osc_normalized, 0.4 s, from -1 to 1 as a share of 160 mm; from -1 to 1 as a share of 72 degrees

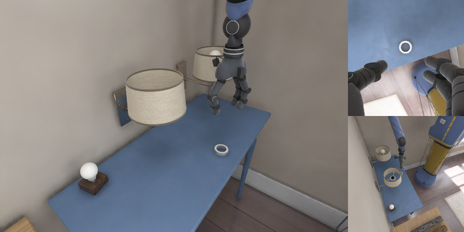R 708 -169 981, -1 0 -100, -74 -67 1, 71, tips 0 -47 176, 15 46 178, -15 46 178. Base. Camera 733 448 1323, 23 -81 -54, -97 -25 -3

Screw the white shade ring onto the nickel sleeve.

[-0.003, 0.000, -0.587, 0.002, -0.003, 0.008, 0.07, 0.000, 0.000, 0.000, 0.000, 0.000, 0.000, 0.000, 0.000, 0.000, 0.000, 0.000, 0.000]
